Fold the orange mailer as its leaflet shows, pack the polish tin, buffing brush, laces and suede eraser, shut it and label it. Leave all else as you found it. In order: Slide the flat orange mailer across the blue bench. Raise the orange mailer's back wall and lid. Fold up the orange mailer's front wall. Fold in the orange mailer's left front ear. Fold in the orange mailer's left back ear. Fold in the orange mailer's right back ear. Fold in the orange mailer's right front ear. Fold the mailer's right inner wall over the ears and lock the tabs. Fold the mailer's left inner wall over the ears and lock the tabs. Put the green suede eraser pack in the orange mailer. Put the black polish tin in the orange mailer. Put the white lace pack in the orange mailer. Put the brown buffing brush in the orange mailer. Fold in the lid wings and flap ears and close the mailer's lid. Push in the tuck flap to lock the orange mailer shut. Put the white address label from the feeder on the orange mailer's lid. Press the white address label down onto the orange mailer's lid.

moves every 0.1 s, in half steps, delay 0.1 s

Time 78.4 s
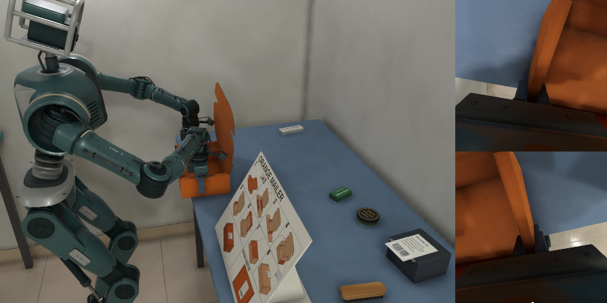C527 R476709578500600497521497402013e449651511 L465708642500600502519502402013e408648688

R552504523498496499500e515486542 L550502527502496501500
R545502519498496499521 L541500521502496501521
R526502511 L524500514
hold
hold
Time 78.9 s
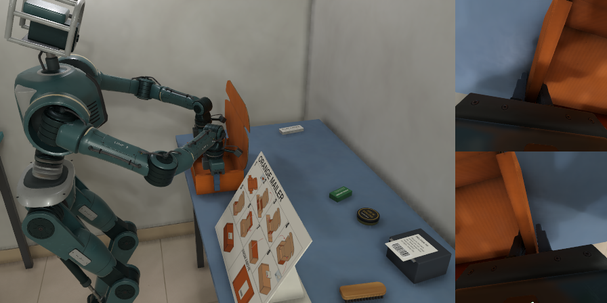C527 R487709582500600496523496403030e451649518 L475708648500600503521503402027e411647685

hold
hold
R500496500 L501498498
R500478500502500501500 L498478499
R501452503 L498452499497500501500e502476511
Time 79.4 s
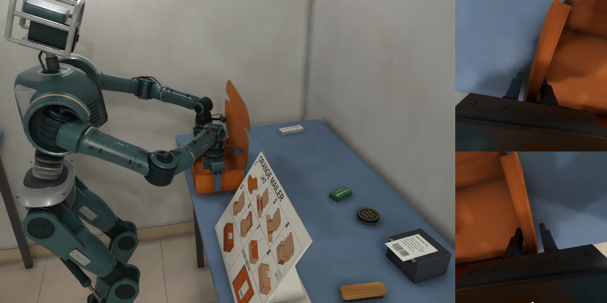C527 R487707582500600496523496403034e451648518 L475707647500600503521503402034e411647685

R499424504504502501500 L496422499e500464517
R498406506504502501500 L494406501496500499500e499460519
R498416503504502501500 L496416499
R498436503 L497436501
R499470502 L498468499
